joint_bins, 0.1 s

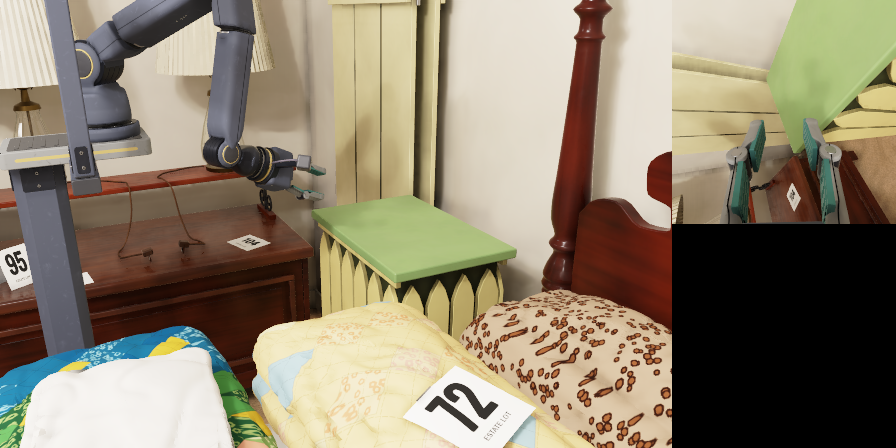R joints 38 59 -17 126 113 79 -106, 477 -178 889, 86 29 -43, -29 -43 -86, 39. Camera 55 -1269 1218, 37 87 -33, 92 -40 -2

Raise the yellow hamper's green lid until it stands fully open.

136 143 135 122 133 139 125 103
